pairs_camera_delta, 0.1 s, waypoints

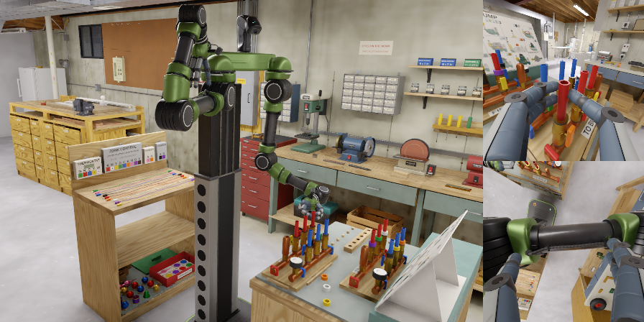R -149 -291 1365, -2 96 27, -30 25 -92, 126, tips 0 -75 146, 12 74 147, -12 74 147. L 325 247 1673, -6 34 -94, -100 -3 5, 12, tips 0 14 144, 12 -15 146, -12 -15 147. Base. Camera 1733, 3 -96 -27

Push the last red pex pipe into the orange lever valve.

R: position x=-1 y=+0 z=+0 | L: position x=+1 y=-19 z=-6 rotation rx=+0.3 ry=-0.7 rz=+0.4 grip=+5 thumb thumb_x=+0 thumb_y=+3 thumb_z=+0 index index_x=+0 index_y=-3 index_z=+0 middle middle_x=+0 middle_y=-3 middle_z=+0 | base forward=+0 left=+0 turn_left=+0.0
